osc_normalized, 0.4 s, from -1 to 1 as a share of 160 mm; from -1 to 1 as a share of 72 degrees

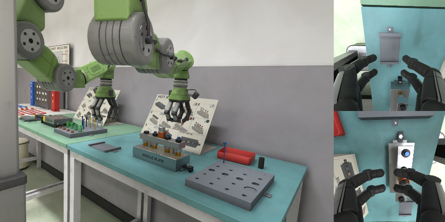R 540 -23 145, 0 1 -100, -100 0 0, 17, tips 18 -17 130, 18 16 130, -18 16 130, -18 -16 131. L 433 335 128, 0 0 -100, 100 0 0, 54, tips 18 35 147, 18 -35 147, -18 -35 147, -18 35 146. Base. Camera -197 -546 299, 78 62 -12, 63 -78 6

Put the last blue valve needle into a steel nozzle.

[0.270, -0.594, -0.082, 0.000, 0.000, 0.000, 0.73, 0.000, 0.000, 0.000, 0.000, 0.000, 0.000, 0.000, 0.000, 0.000, 0.000, 0.000, 0.000, 0.000, -0.002, 0.001, 0.000, 0.000, 0.000, 0.13, 0.000, 0.000, 0.000, 0.000, 0.000, 0.000, 0.000, 0.000, 0.000, 0.000, 0.000, 0.000, 0.000, 0.000, 0.000]
